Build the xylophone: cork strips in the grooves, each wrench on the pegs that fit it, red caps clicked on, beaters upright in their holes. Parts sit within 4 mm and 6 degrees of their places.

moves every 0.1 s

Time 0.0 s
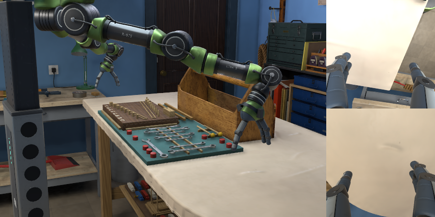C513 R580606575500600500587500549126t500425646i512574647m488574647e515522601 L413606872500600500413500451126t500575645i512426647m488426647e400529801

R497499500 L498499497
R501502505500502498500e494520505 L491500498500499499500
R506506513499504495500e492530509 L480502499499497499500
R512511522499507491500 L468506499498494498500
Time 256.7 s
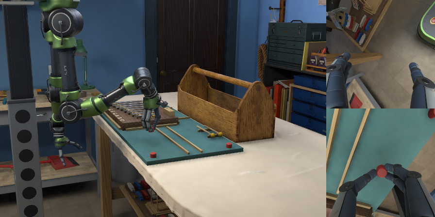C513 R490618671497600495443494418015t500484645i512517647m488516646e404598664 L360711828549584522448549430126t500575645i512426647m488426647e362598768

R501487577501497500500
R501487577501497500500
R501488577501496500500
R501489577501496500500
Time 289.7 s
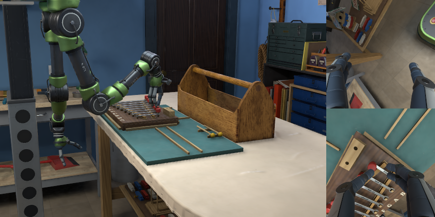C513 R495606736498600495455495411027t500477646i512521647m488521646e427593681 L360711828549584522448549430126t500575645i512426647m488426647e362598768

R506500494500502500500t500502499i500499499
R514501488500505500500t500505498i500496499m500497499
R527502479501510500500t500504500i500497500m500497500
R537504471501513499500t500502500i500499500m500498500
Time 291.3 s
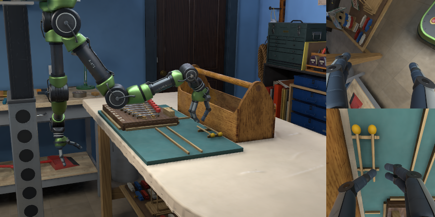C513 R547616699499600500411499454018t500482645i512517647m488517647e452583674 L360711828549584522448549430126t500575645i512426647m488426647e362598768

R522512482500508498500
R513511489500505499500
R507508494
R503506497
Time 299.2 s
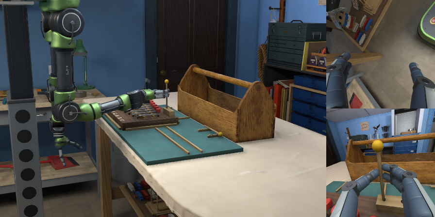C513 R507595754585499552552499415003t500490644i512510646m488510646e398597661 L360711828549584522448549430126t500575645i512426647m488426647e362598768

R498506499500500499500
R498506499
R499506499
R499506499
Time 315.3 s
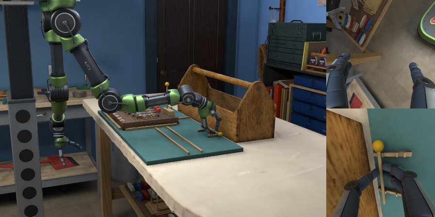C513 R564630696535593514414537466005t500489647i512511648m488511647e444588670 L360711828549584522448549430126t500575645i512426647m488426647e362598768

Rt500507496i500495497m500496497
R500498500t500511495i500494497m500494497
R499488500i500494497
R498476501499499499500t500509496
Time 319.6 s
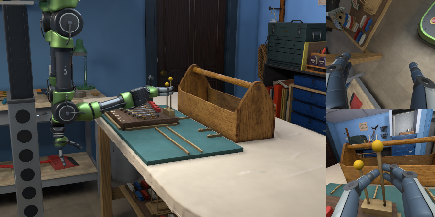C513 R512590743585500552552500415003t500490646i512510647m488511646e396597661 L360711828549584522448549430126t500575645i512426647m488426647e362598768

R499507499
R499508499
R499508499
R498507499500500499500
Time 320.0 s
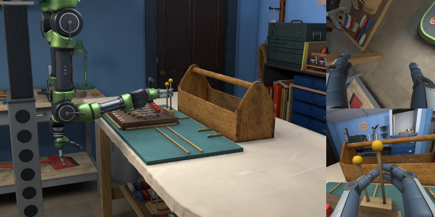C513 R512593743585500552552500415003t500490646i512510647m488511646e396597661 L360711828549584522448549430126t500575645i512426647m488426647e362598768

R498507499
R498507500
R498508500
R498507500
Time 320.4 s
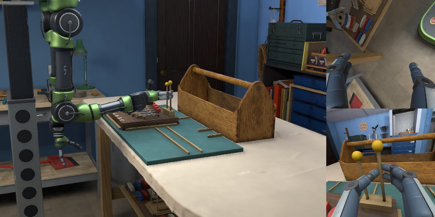C513 R511595743585499552552500415003t500490646i512510647m488511646e396597661 L360711828549584522448549430126t500575645i512426647m488426647e362598768

R498507499
R499507499
R499507499
R499507499
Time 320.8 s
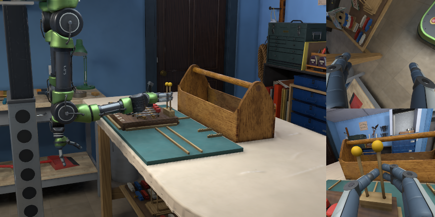C513 R511597743585499552552500415003t500490646i512510647m488511646e395597661 L360711828549584522448549430126t500575645i512426647m488426647e362598768

hold
R499503499
Rt500504498i500497498m500497499
Rt500501500i500500501m500499500
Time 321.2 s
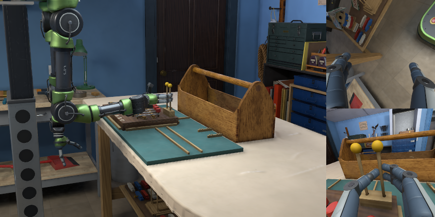C513 R511599743585499552552500415004t500490646i512510646m488511646e395597661 L360711828549584522448549430126t500575645i512426647m488426647e362598768

Rt500498500i500502500m500502500
Rt500497500i500503500m500503500
Rt500496500i500504500m500504500
Rt500492500i500507500m500507500
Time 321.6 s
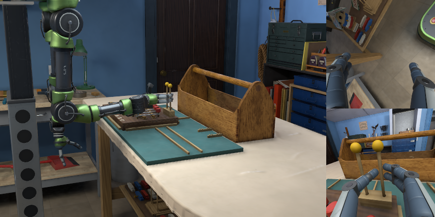C513 R511599743585499552552500415010t500487646i512513647m488514646e395597661 L360711828549584522448549430126t500575645i512426647m488426647e362598768

R500499499500500499500i500505500m500504500
Rt500496500
Rt500499499
hold
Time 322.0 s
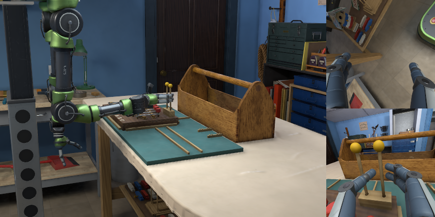C513 R511599743585499552552499415020t500481646i512518647m488518647e395597661 L360711828549584522448549430126t500575645i512426647m488426647e362598768

hold
hold
hold
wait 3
R490499495
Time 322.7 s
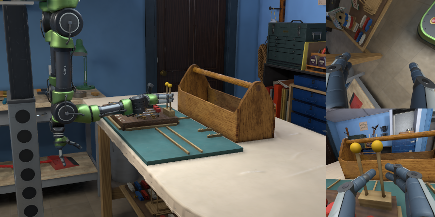C513 R511599743585499552552499415020t500481645i512518647m488518647e395597661 L360711828549584522448549430126t500575645i512426647m488426647e362598768

R481498489t500496500i500504500m500505500
R468493481t500487500i500513500m500513500
R460485475500500500500t500486500i500514500m500515500
R456478472m500511500
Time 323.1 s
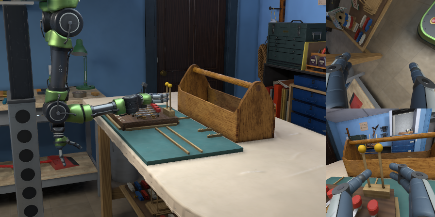C513 R504597738585499552552499415040t500471645i512528647m488528647e387596657 L360711828549584522448549430126t500575645i512426647m488426647e362598768

R456473473t500495500
R463474477
R470477482
R479483487
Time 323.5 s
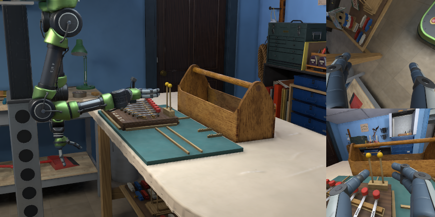C513 R491589731585499552552499415050t500466645i512533647m488533647e374592652 L360711828549584522448549430126t500575645i512426647m488426647e362598768

R486488491
R492493494
R496497497
hold
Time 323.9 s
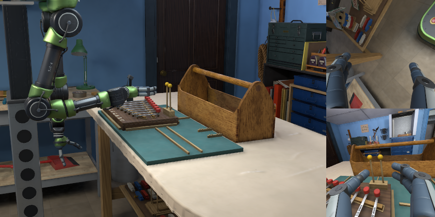C513 R488586729585499552552499415050t500466645i512533647m488533647e370591650 L360711828549584522448549430126t500575645i512426647m488426647e362598768

hold
hold
hold
hold
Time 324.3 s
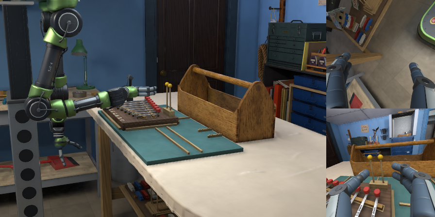C513 R488586729585499552552499415050t500466645i512533647m488533647e370591650 L360711828549584522448549430126t500575645i512426647m488426647e362598768

hold
R500500500
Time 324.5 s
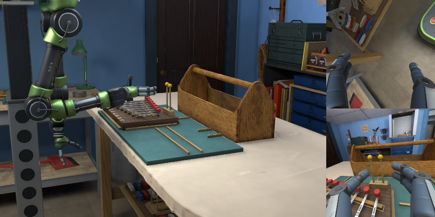C513 R488586729585499552552499415050t500466645i512533647m488533647e370591650 L360711828549584522448549430126t500575645i512426647m488426647e362598768

hold
hold
hold
R500500499
done
